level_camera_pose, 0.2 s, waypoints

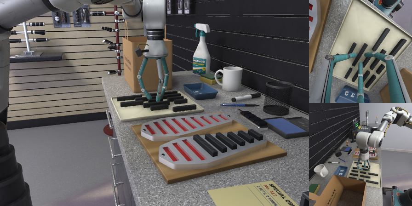R 2 285 883, 0 100 0, -29 0 96, 30, tips 0 -22 200, 19 11 200, -18 11 199. Base. Camera 323, 0 33 94, 100 1 0
R500571471500600500471500596030t500500500i500500500m500500500 B500500500

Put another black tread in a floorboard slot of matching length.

R500575471500600500471500596030t500501500m500501500
